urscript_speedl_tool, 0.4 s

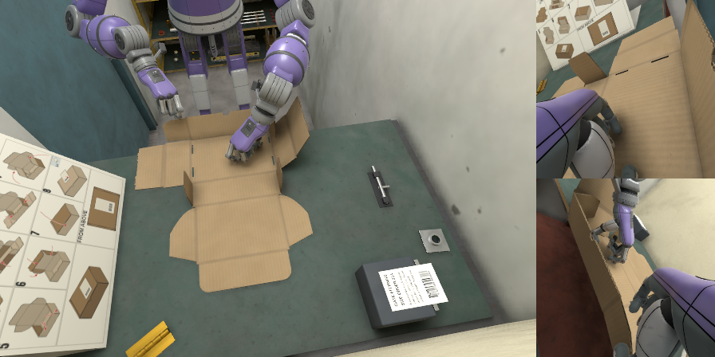R -306 628 614, -5 95 -31, 72 -18 -67, 27, tips 16 18 107, 16 76 107, 6 44 74, -10 41 66. L -84 695 517, 1 100 1, 78 -1 63, 27, tips 16 -18 106, 17 -75 106, 6 -43 74, -10 -41 66. Base. Camera 1557, -2 85 53, 100 3 0

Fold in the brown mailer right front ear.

speedl(in_tool([-0.002, -0.116, 0.003, -0.13, -0.24, 0.28]), a=5) # right
rq_move(182) # right
set_thumb([0.000, 0.000, 0.000]) # right
set_index([0.000, 0.000, 0.000]) # right
set_middle([0.000, 0.000, 0.000]) # right
set_ring([0.000, 0.000, 0.000]) # right
speedl(in_tool([-0.001, -0.002, 0.004, 0.00, 0.00, 0.00]), a=5) # left
rq_move(181) # left
set_thumb([0.000, 0.000, 0.000]) # left
set_index([-0.001, -0.003, 0.001]) # left
set_middle([0.000, 0.000, 0.000]) # left
set_ring([0.000, 0.000, 0.000]) # left
set_base([0.000, 0.000, 0.000])
